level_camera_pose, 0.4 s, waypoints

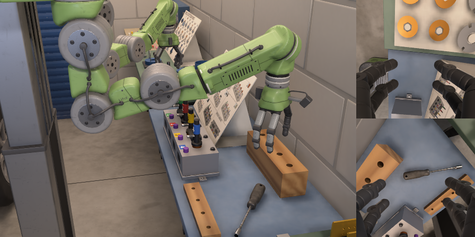R 241 468 915, -1 100 1, -57 1 -82, 91, tips 18 -53 146, 18 53 147, -18 53 147, -18 -53 147. L -51 484 1682, 0 100 0, 96 0 27, 55, tips 18 36 147, 18 -36 146, -18 -36 147, -18 37 146. Base. Camera 682, -1 41 91, 100 2 0
R560617479499600501443501418091t500500500i500500500m500500500r500500500 L487621671500600500596500527055t500500500i500500500m500500500r500500500 B500500500

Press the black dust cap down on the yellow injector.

R563620456500600500443500418091 L487621670500600500596500527055t500500499
